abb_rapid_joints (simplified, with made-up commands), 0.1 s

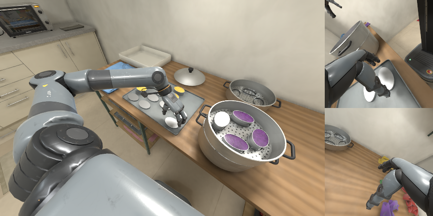R joints 80 138 -63 116 -76 71 -152, 399 -442 309, 1 0 -100, 90 -43 1, 96, tips 17 -13 122, 29 106 123, 6 107 125, -18 107 121. L joints 40 80 -41 128 114 -64 -52, 423 153 55, -1 -2 -100, 17 98 -2, 88, tips 16 5 124, 28 -99 125, 6 -99 125, -13 -40 67. Torso joints 571. Base. Camera 118 38 503, 57 32 -76, 49 -87 0
T_ROB_R: MoveAbsJ [80.4,138.3,-63.1,116.0,-76.5,71.1,-151.8], v10, fine, tool0;
T_ROB_R: g_MoveTo 96.0;
T_ROB_R: Set_thumb [16.9,-12.7,121.9];
T_ROB_R: Set_index [29.1,106.0,123.5];
T_ROB_R: Set_middle [5.6,107.0,124.6];
T_ROB_R: Set_ring [-18.0,106.8,121.1];
T_ROB_L: MoveAbsJ [39.7,80.3,-40.6,128.0,114.4,-64.3,-51.9], v10, fine, tool0;
T_ROB_L: g_MoveTo 87.7;
T_ROB_L: Set_thumb [16.2,5.4,123.7];
T_ROB_L: Set_index [28.4,-98.9,124.8];
T_ROB_L: Set_middle [5.6,-98.7,124.9];
T_ROB_L: Set_ring [-13.1,-40.3,66.8];
Set_torso [571.4];
Set_base [0.0,0.0,0.0];

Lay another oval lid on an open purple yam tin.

T_ROB_R: MoveAbsJ [80.5,138.2,-62.8,115.8,-76.4,71.5,-151.9], v20, fine, tool0;
T_ROB_L: MoveAbsJ [40.8,79.9,-43.6,127.4,113.7,-63.3,-53.0], v150, fine, tool0;
T_ROB_L: g_MoveTo 87.3;
T_ROB_L: Set_thumb [16.3,5.4,123.8];
T_ROB_L: Set_index [28.2,-99.2,124.8];
T_ROB_L: Set_middle [5.6,-98.8,124.9];
T_ROB_L: Set_ring [-13.1,-40.4,67.4];
Set_torso [569.2];
